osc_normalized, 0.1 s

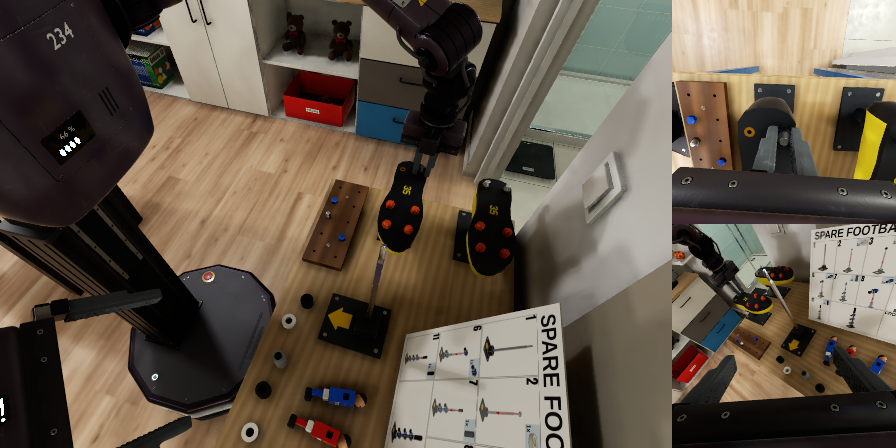R 370 -240 335, 53 64 -56, 56 -76 -32, 110. L 598 273 149, 0 0 -100, 99 -10 0, 14. Base. Camera 551 -282 669, -15 57 -81, 97 25 0

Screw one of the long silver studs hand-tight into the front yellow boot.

[0.000, 0.000, 0.000, 0.000, 0.000, 0.000, -1.00, 0.000, 0.000, 0.000, 0.003, 0.004, -0.353, 0.85, 0.000, 0.000, 0.000]
